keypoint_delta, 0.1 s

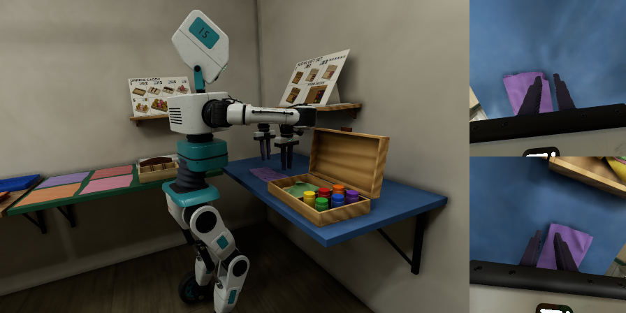R 249 375 1235, -3 100 3, -87 -1 -49, 28. L 166 372 1448, 1 100 -5, 93 1 36, 26. Base. Camera 1234, -2 23 97, 100 8 0

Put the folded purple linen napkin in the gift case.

R490493504501500506500500491 L493490510504500500495500499 B500500500
